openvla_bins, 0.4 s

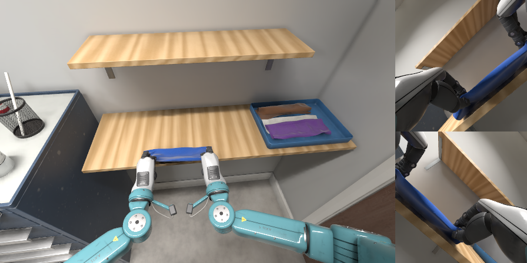R 27 85 635, -8 -20 98, -6 -98 -20, 0, tips 16 34 124, 24 48 125, 4 50 125. L -157 97 621, -8 -20 98, 6 98 20, 0, tips 16 -36 124, 22 -48 125, 4 -48 124. Base. Camera 563, 0 -67 -74

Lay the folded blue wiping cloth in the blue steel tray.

127 107 117 124 128 128 1 128 128 128 128 128 128 128 128 128 127 108 117 124 129 127 1 128 128 128 128 128 128 128 128 128 128 128 128
